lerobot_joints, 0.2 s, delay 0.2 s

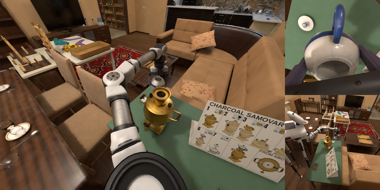R joints -29 98 88 69 75 103 -51, 820 -70 207, -21 -2 -98, 16 -99 -1, 103. Torso joints 561. Base. Camera 251 5 655, 70 4 -71, 6 -100 0
{"j1.pos": -28.6, "j2.pos": 97.9, "j3.pos": 87.9, "j4.pos": 68.5, "j5.pos": 74.5, "j6.pos": 102.9, "j7.pos": -51.2, "grip.pos": 94, "t1.pos": 561.0, "forward.pos": 0.0, "left.pos": 0.0, "turn_left.pos": 0.0}

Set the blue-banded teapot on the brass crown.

{"j1.pos": -30.3, "j2.pos": 104.5, "j3.pos": 90.8, "j4.pos": 73.3, "j5.pos": 68.6, "j6.pos": 103.5, "j7.pos": -36.7, "grip.pos": 85, "t1.pos": 565.6, "forward.pos": -0.2, "left.pos": 0.1, "turn_left.pos": 0.0}
